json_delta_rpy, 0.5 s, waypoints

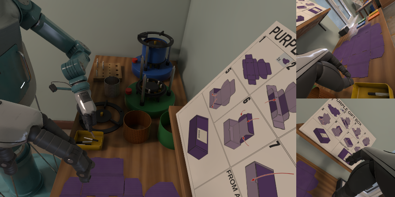R 523 -408 445, 29 0 -96, 96 0 29, 96, tips 15 -12 123, 21 106 124, 4 106 125. L 430 -40 112, 11 -17 -98, -69 69 -20, 0, tips 15 -38 124, 16 -55 126, 7 -45 64. Base. Camera 654 -555 710, -3 78 -63, 99 12 10

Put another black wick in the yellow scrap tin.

{"right": {"position": {"x": 0.1, "y": 0.0, "z": 0.0}}, "left": {"position": {"x": -1.4, "y": 0.5, "z": -48.3}, "rotation": {"roll": 0.0, "pitch": -3.2, "yaw": 0.0}, "thumb": {"thumb_x": 0.2, "thumb_y": -6.9, "thumb_z": -1.7}, "index": {"index_x": 0.6, "index_y": 6.4, "index_z": -2.6}, "middle": {"middle_x": 0.0, "middle_y": 0.1, "middle_z": -0.2}}, "base": {"forward": -0.1, "left": 0.1, "turn_left": 0.0}}
